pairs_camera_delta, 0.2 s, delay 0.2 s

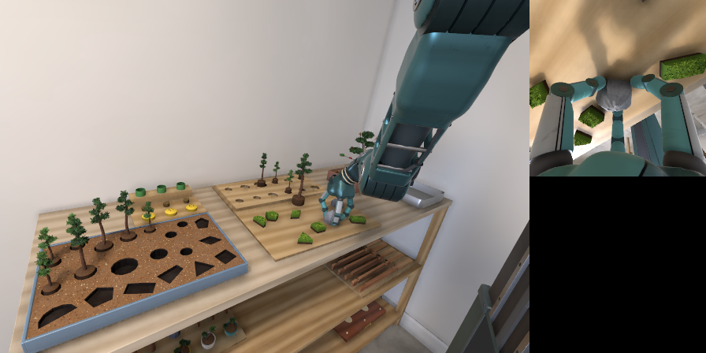R 246 145 906, -10 92 38, 74 33 -59, 44, tips 0 -30 152, 27 16 152, -26 15 152. Base. Camera 477, 10 -92 -37

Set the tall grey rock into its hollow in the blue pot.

position x=+0 y=+0 z=+0 grip=-15 thumb thumb_x=+0 thumb_y=+8 thumb_z=-2 index index_x=-10 index_y=-5 index_z=-3 middle middle_x=+9 middle_y=-5 middle_z=-3 | base forward=+0 left=+0 turn_left=+0.0
